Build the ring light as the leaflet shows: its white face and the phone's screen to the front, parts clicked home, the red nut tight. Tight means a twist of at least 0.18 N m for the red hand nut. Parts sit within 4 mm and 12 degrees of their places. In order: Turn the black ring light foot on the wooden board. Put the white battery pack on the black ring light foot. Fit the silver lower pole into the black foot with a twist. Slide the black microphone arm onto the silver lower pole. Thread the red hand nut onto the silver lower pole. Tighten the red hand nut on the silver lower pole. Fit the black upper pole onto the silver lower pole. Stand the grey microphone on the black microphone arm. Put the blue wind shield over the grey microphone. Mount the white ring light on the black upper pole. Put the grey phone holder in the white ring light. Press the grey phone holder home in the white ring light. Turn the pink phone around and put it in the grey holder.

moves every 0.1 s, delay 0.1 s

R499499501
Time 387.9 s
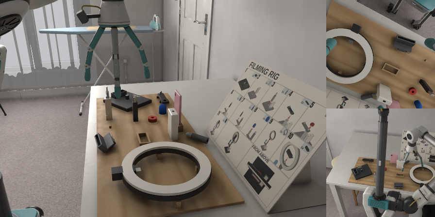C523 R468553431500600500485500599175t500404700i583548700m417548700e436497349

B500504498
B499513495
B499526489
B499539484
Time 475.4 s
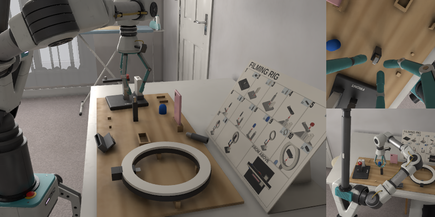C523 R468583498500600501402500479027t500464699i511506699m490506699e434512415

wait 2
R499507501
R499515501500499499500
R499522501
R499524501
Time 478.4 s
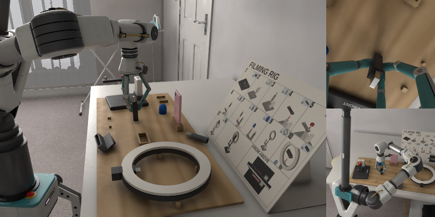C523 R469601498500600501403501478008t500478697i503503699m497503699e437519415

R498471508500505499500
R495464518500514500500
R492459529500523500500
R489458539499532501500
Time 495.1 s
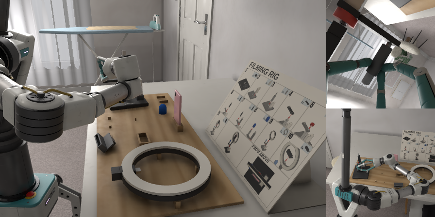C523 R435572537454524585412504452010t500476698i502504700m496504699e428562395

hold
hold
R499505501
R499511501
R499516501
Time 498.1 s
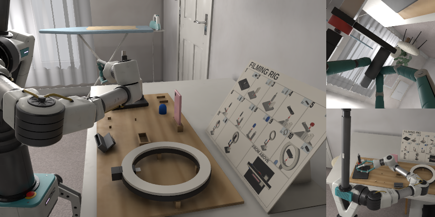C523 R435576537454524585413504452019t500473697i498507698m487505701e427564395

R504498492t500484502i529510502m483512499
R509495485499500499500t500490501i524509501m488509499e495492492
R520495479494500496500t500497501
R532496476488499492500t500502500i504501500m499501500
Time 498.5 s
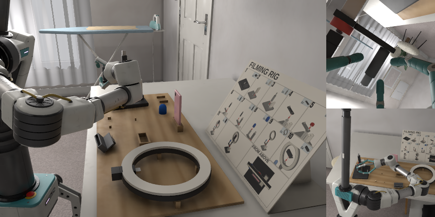C523 R436576535454524585413505452058t500457699i525516699m471516699e426564394

R544499479480499487500t500503500
R552502484473498482500t500504500i501500500
R556505489469498480500t500504500
R558507492466498478500t500504500e526435542
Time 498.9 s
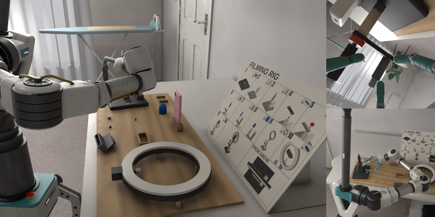C523 R449577527457545579414506450060t500460699i529517699m470517699e430551396

R558509494465498478500t500504500e525436550
R558509495465498478500t500503500e522438556
R557511496465497478500
R556513497465497478500
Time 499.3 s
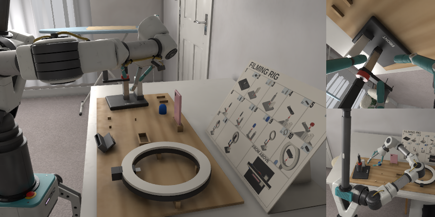C523 R470582523471579553417507445057t500465699i530518699m470517699e438530412

R554517498465497479500
R551521498467497480500
R541525499473497484500
R529526499481498489500
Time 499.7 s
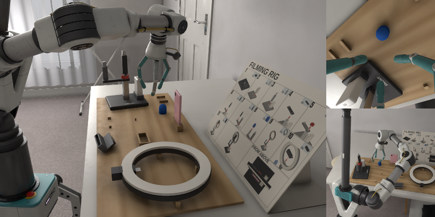C523 R490589519490598517420503440057t500465699i530518699m470517699e444516434

R515520499489499493500
hold
hold
hold
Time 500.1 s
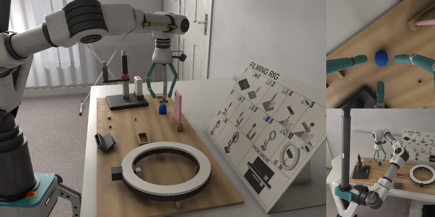C523 R498597517500600500422500438057t500465699i530518699m470517699e445515445

hold
R499510501t500505500i496498500m504498500
R500521500
R500529500t500505500i496498500m504498500
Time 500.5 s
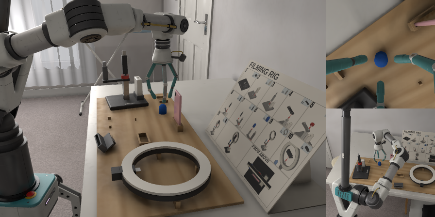C523 R498597517501600500422500438055t500467699i529517699m471517699e445515445

R500530500t500503499i496497499m505498499
R499523500t500511497i486492496m514492496
R498516501t500501500i498499500m502499500e503508502
R498508501t500497502i504502502m496502502
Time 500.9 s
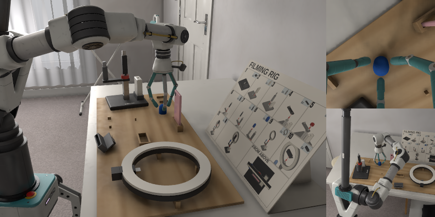C523 R498607517500600500422500438036t500475698i521512698m480512698e447520445

R499504501i507504503m493504503
Rm497502501
Ri501500500
hold
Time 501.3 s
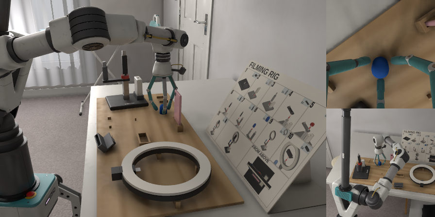C523 R498609517501600500422500438044t500472700i525515700m475514700e447520445

hold
Rt500506500i495497500m505497500
hold
Rt500506500i495498500m505497500
Rt500506500i495497500m505497500
Rt500506500i495497500m505497500
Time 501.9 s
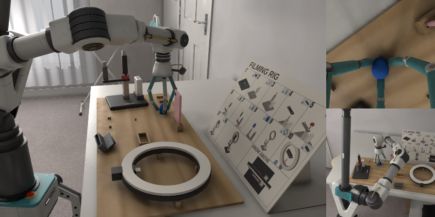C523 R498609517501600500422500438032t500478700i520511700m480512700e447520445

Rt500502500i499499500m505497500
Rt500506498i492495497m508495497
Rt500513495i484491494m516491493
Rt500518493i477487491m521488491
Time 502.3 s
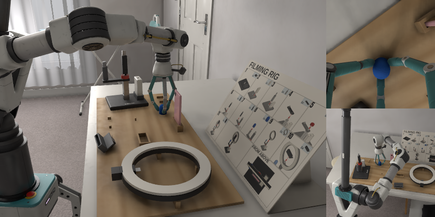C523 R498609517501600500422500438027t500481700i518510700m483510700e447520445

hold
R498495501t500515495
R499489501i479487491m521488491
R494479503
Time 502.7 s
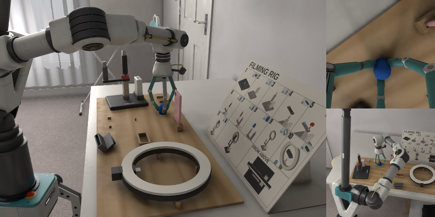C523 R498609517500600500422500438024t500484699i517511700m484510699e447520445

R487467505500501500500
R475457510500502500500
R463449514500503500500
R454445518500503501500
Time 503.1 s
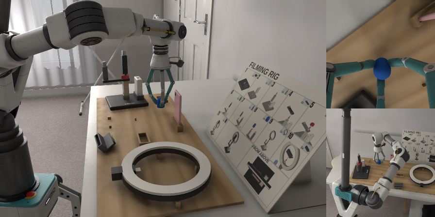C523 R495600518501600500421500439024t500484699i517511699m484510699e445515444

R448444519500504501500
R447445520499504501500e482464502
R445446520499504501500
R445447521500504500500
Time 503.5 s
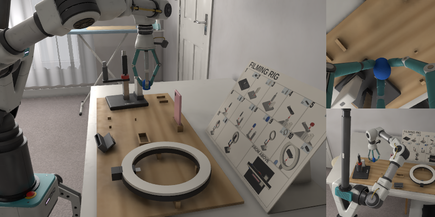C523 R479583524500600500419500442024t500484699i517511699m484510699e440503443

R444447521500504500500i478487491m521489492
R443449521500504501500
R442450522500504501500
R440457522500505501500e479472511
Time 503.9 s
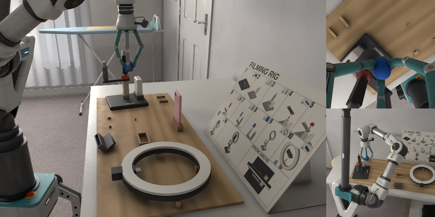C523 R461565530501600500416501446024t500484699i517511699m484510699e433491445

R438465523500505501500e479473513
R445482519500504501500
R461503514
R479515508
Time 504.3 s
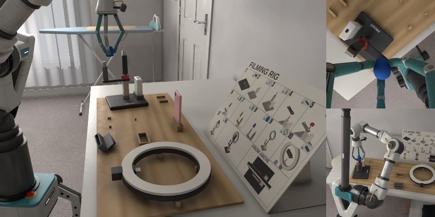C523 R441553537500600500413500450024t500484699i517511699m484510699e426482450

R492514504500501501500
hold
hold
R499500501t500514496m522490492
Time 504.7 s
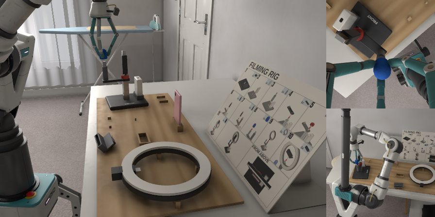C523 R436557539500600500413500451024t500484699i517511699m484510699e426482451

hold
hold
hold
R501501501500500502500
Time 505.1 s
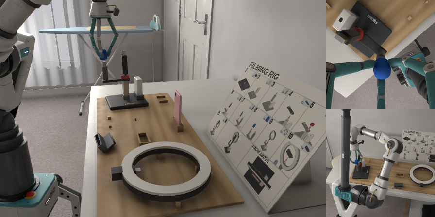C523 R436557539500600500412500452024t500483699i518510699m485510699e426482451

R503504501500500505500
R504505501500500506500
R503504502500500505500
R501503502
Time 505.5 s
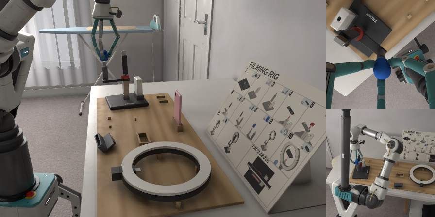C523 R437559539495600500413495452024t500483699i518510699m485510699e428484451

hold
R499503501500500501500
R499505501
R499506501i477488491m521489492
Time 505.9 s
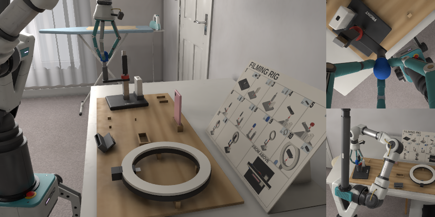C523 R437560539493600500413494452024t500483699i518510699m485510699e429486451

R499506501
R499504501
hold
hold
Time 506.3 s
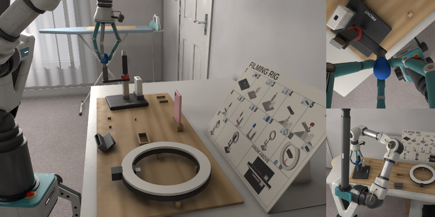C523 R437562539492600500413493452024t500483699i518510699m484510699e430487451

hold
R499505501
R499511501
R499514501
R499512501
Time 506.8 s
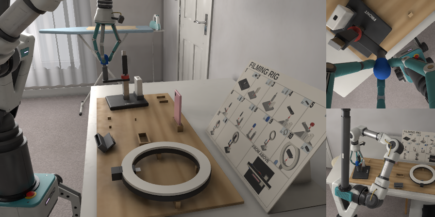C523 R437563539492600500413493452024t500483699i517511699m484510699e431487451

hold
hold
hold
R499501501t500507498i488493496m511495496
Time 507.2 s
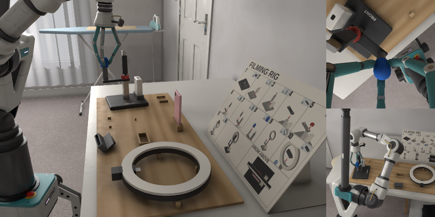C523 R437566539492600500413494452024t500484699i517511699m484510699e431488451

R499500501t500499500i500500501m501500500
R499499501i501500500m499500500
Rt500498500i501500500m499500500
Rt500498500i501501500m499501500
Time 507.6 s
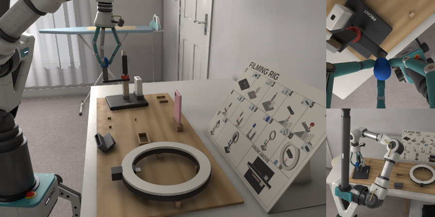C523 R437566539492600500413493452028t500482699i519512700m482511700e431488451

Rt500498500i502501500m498501500
R499498501t500492500i507503499m494503499
R499496501i505502500m494503500
R500489501t500494500m496502500
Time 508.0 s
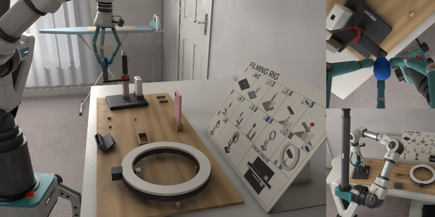C523 R437566539492600500413493452035t500478699i522513700m479513700e431488451

R500482500
R503472495500500499500e492491495
R505468486500501499500e490490487
R510476467500502499500e490494470
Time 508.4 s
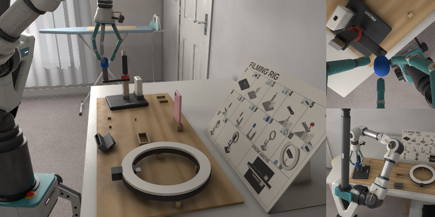C523 R438561539492600500413493452044t500472699i525515700m476515700e430487450

R514490448500503499500
R517504434499504499500
R517511428499504499500
R517514428499504499500
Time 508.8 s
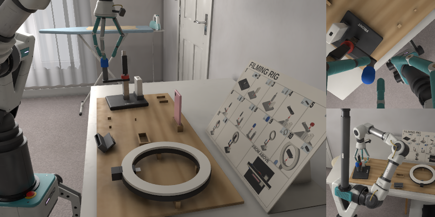C523 R442556525494600501411495454044t500472699i525515700m475515700e426486437

R517515429499504499500e485519438
R516515430499504499500e482520441
R516516430499504499500e480521445
R516517430499504499500e479525446
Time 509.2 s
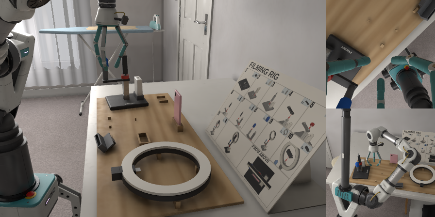C523 R448561500495600501409496459044t500472699i525515700m476515700e422492416

R517517429499505499500e477526449
R516518429499505499500e475527452
R516518429498505499500
R516518430498504498500
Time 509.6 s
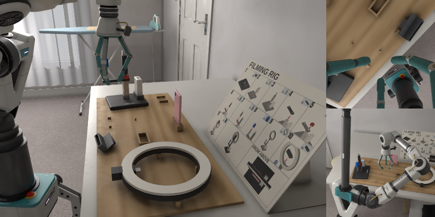C523 R454567476496600501407497463044t500472699i525515700m475515700e414500398

R517518430499504498500
R517518430499504498500e473529465
R516519430499504499500e473527469
R516519430499504499500e473524473
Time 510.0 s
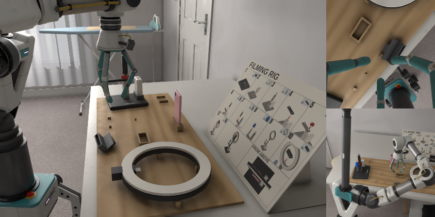C523 R460573453497600501405498468044t500472699i525515700m475515700e405510384

R516520430499504499500
R516520430499504498500
R516521431499504498500
R516523433499504498500
